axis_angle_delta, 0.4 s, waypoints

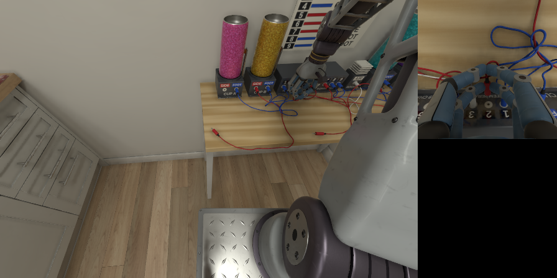R 857 -195 48, 0 0 -100, -9 100 0, 0, tips 19 -7 144, 18 4 143, -18 10 146, -18 -11 146. Base. Head 0 55. Camera 304 190 493, 58 0 -82, 0 -100 0

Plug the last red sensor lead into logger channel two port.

position: 0.2 0.0 -0.1; rotation: -0.47 -0.88 -0.06 0.2; thumb: -0.1 1.5 -0.8; index: 0.0 -2.0 -1.2; middle: 0.0 -2.8 -1.5; ring: 0.0 2.8 -1.5
